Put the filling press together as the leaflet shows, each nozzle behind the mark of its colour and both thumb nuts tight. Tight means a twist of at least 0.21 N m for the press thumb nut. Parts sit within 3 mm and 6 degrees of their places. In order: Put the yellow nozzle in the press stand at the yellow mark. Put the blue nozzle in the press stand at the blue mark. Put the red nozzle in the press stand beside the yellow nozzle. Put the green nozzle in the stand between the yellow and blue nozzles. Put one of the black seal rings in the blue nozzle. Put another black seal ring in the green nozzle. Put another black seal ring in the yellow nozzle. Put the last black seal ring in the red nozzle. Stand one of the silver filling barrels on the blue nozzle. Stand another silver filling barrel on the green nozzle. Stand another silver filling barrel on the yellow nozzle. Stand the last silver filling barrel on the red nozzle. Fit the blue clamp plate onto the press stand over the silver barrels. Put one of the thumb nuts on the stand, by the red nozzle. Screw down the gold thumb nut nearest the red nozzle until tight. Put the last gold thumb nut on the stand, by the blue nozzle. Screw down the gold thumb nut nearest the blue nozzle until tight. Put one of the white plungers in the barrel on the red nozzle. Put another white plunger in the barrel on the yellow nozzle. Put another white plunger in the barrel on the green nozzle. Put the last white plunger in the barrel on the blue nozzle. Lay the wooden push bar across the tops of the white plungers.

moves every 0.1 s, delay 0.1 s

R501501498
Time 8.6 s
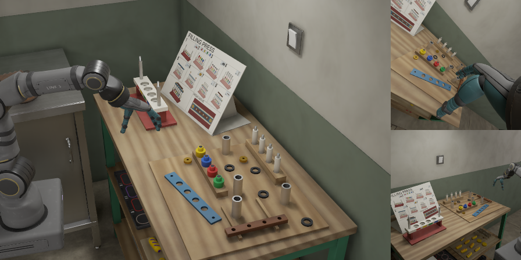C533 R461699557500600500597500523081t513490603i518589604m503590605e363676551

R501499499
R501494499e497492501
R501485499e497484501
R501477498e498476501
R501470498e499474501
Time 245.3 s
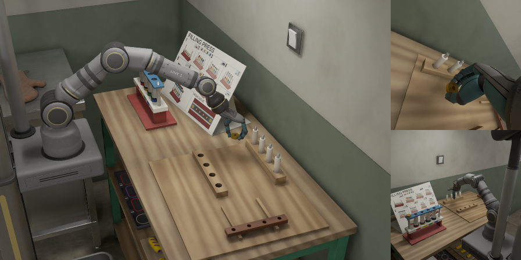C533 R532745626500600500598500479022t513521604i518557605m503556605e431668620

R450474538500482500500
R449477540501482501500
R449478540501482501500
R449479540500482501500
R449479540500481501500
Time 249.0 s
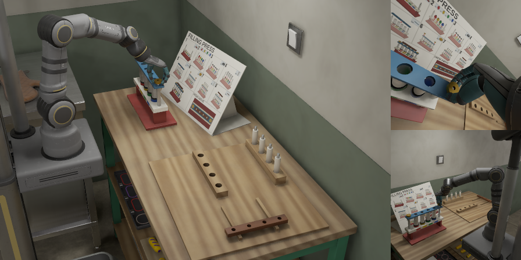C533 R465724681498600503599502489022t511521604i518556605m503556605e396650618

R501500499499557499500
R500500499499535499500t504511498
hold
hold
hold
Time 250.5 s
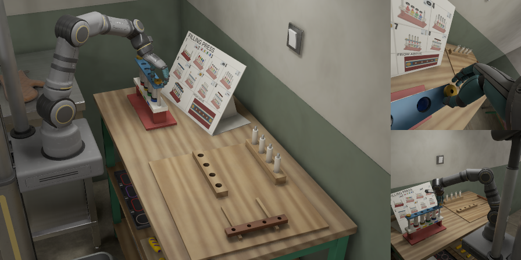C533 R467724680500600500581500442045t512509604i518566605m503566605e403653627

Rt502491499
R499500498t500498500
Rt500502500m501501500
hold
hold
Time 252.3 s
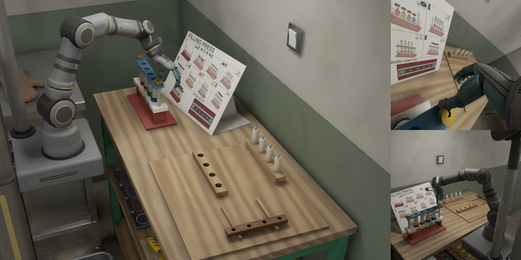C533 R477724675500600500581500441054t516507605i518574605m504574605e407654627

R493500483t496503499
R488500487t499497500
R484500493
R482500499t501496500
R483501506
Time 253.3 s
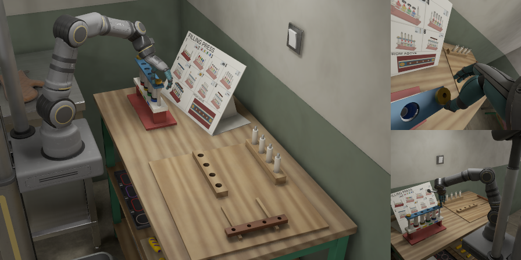C533 R469724677500600500582500442058t505502604i518574605m504574605e403653626

R517500504t511500501
R520500497t511504501
R519500488t507506501
R515500483t502508500
R508500481t499509500
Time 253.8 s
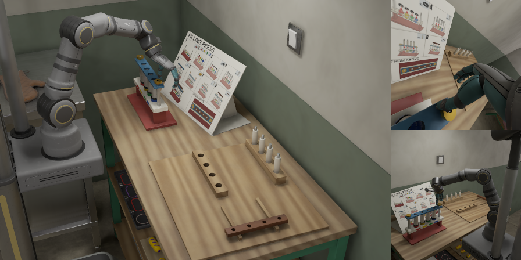C533 R476724677500600500581500442059t520502604i518574605m504574605e407655627

R501501481t497506500
R494501484t495502500
R489501487t495499500
R484500493t496498500
R482500499
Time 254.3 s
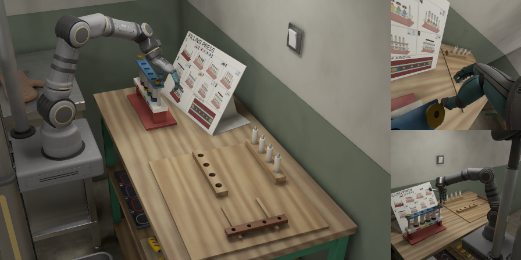C533 R474724671500600501581500442054t514507604i518574605m504574605e403653624

R483500506
R485501512t499496500
R490501516t500494500
R497501518t502493500
R505500516t505493500
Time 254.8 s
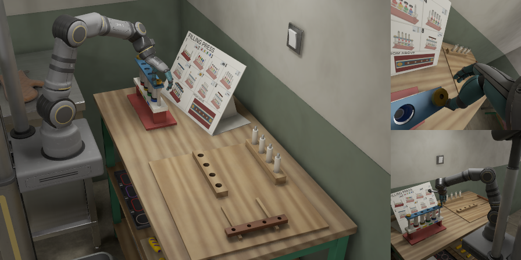C533 R469724675500600500581500442055t506506604i518574605m504574605e403653625

R512501512t509495500
R517500505t511500501
R520500497t511503501
R519500489t507506501
R515500483t503508501
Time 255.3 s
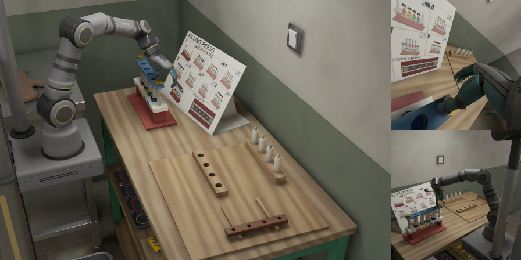C533 R475724678500600500581500442063t518498604i518574605m504574605e407655628

R508500481t499509501
R501501481t497507500
R493501484t495504500
R488501487t495500500
R484500493t496498500
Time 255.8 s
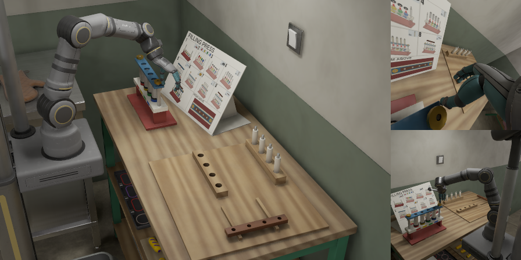C533 R475724672500600501581500442054t515507605i518574605m504574605e404653624

R482500499
R483500506
R485501512
R491501516t501494499
R497501518
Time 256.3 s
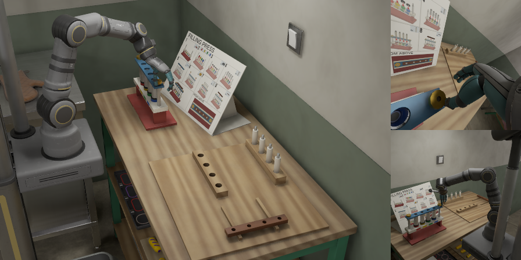C533 R469724674500600500581500442052t508509604i518574605m504574605e402652624

R505501516t505493500
R512500512t509496500
R517500504t511500501
R520500497t511504501
R519500489t507507501
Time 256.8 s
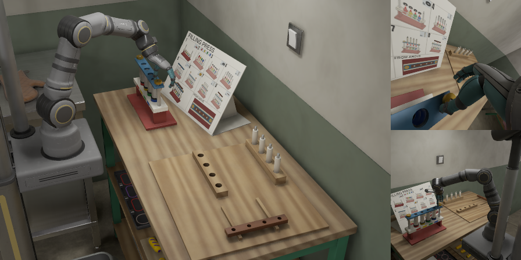C533 R473724679500600500582500442063t516498604i518574605m504574605e406655628

R515500484t502508500
R508500481t498508500
R501501481t497506500
R494501483t495503500
R488501487t496500500
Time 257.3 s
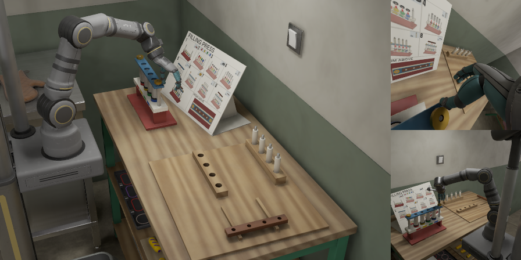C533 R476725673500600501581500442054t516507604i518574605m504574605e405654625

R484500493t496498500
R482500500
R483500506
R485501512
R491501516t501494500
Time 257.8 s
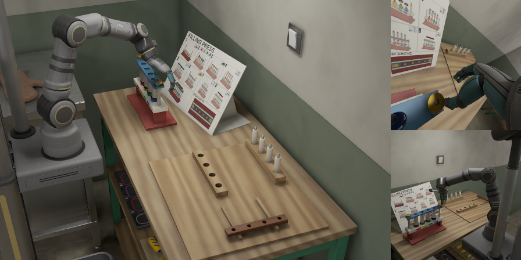C533 R470724673500600500581500442051t510510604i518574605m504574605e402652624

R496501517t503493500
R500501512t506493500
R501501507t509496501
R501500502t510500501
Rt509502501
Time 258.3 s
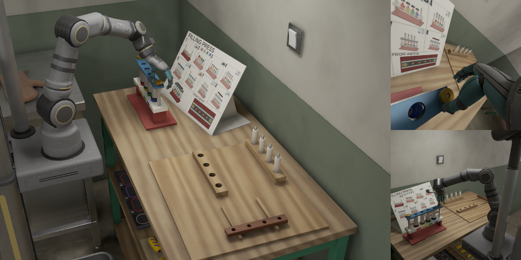C533 R469725678500600500582500442062t511499604i518574605m504574605e403653626

Rt507504501
Rt506506501
Rt504507501
Rt503508500
Rt502508500
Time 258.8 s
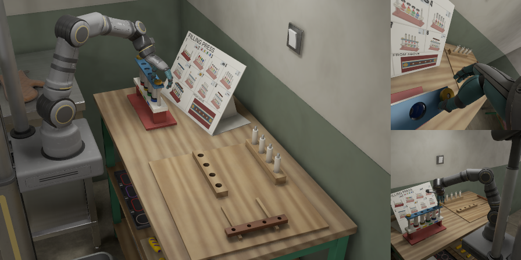C533 R469725678500600500582500442060t515500605i518574605m504574605e403653626

R502500498t502509500
R507500500t501509500
R512500502t501510500
R517500500t500511500e516509510
R520500495
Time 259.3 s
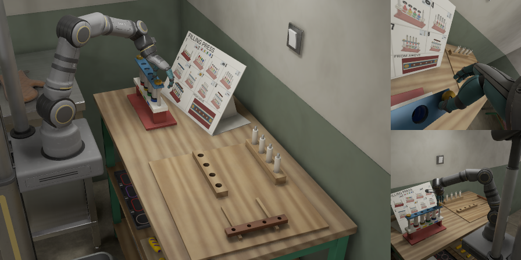C533 R471725679500600500582500442060t516501604i518574605m504574605e405654628

R518500488t498513500
R514500483
R507501481t495508500
R502501482t497499500
R494501484t498493500
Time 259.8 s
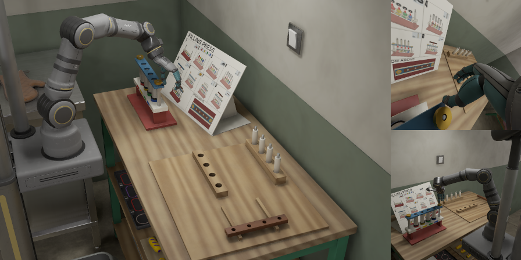C533 R477725674500600500581500442048t513513604i518574605m504574605e407654626

R489500487t499492500
R484500493
R482500499
R483500506
R486500512
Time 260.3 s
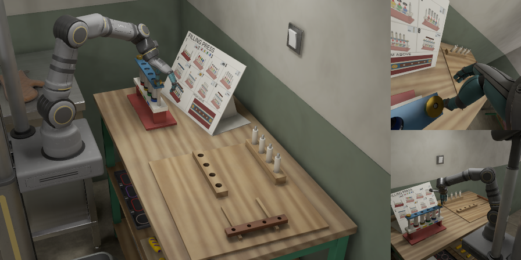C533 R471725672500600500581500442052t511509604i518574605m504574605e403652623

R491501516t502496500
R497501517t503494500
R505501516t507493501
R511501513t510495501
R517501505t513500501
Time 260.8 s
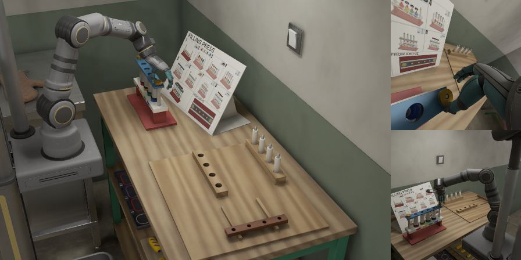C533 R470725678500600500582500442063t507498604i518574605m504574605e405654627

R519500497t511505501
R518500489t507508501
R514500484t502509501
R508500481t499509500
R501500481t497506500
